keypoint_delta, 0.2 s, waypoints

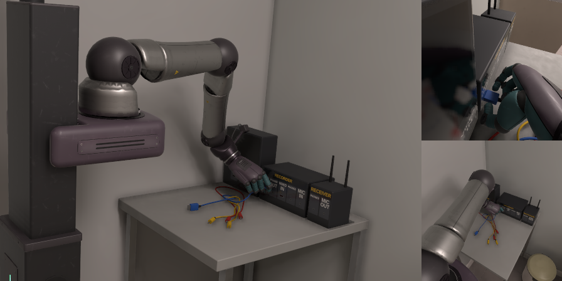R 197 526 1647, 41 86 30, 62 -2 -78, 14, tips 18 27 108, 17 68 108, 6 45 63, -10 42 56, -22 41 51. Base. Camera 556, 2 22 98, 100 -7 0

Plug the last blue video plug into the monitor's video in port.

R491486490506498499501498506t499500499i500500500m500498507r500500505l500499504 B500500500
